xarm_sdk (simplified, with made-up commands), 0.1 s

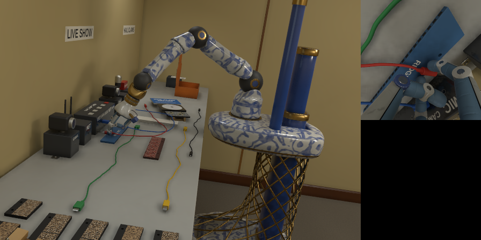R 627 290 19, 41 7 -91, 90 16 41, 31, tips 0 28 102, 18 11 146, -18 11 147. Base. Camera 254 1697 508, 7 -96 -27, -99 -10 12
arm.set_servo_cartesian([627.0, 289.6, 19.1, 155.5, 0.3, 100.1])
arm.set_gripper_position(184)
arm.move_thumb(0.0, 28.4, 102.1)
arm.move_index(17.6, 11.1, 146.4)
arm.move_middle(-18.0, 10.7, 146.6)
base.move(0.0, 0.0, 0.0)

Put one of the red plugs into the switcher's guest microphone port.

arm.set_servo_cartesian([627.1, 289.8, 20.8, 155.5, 0.3, 100.1])
arm.set_gripper_position(181)
arm.move_thumb(0.0, 28.3, 101.9)
arm.move_index(17.6, 10.1, 146.4)
arm.move_middle(-17.5, 10.3, 146.1)
base.move(0.0, 0.1, 0.0)
